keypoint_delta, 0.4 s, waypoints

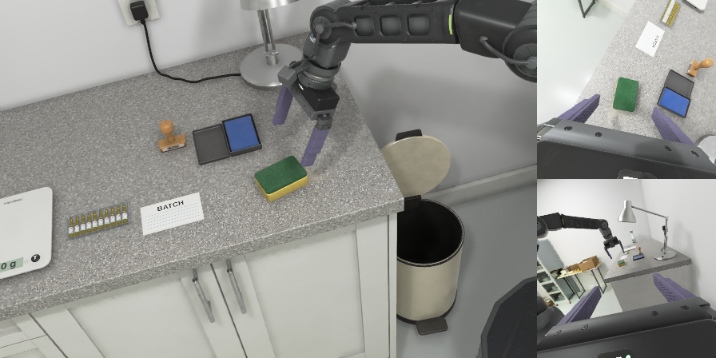R 488 783 1155, -92 19 -34, -33 7 94, 110. L -77 849 872, -38 92 -7, -43 -11 90, 110. Camera 1876, -11 73 67, 99 15 0

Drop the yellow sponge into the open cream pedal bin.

R500500500500500500500500500 L481545495
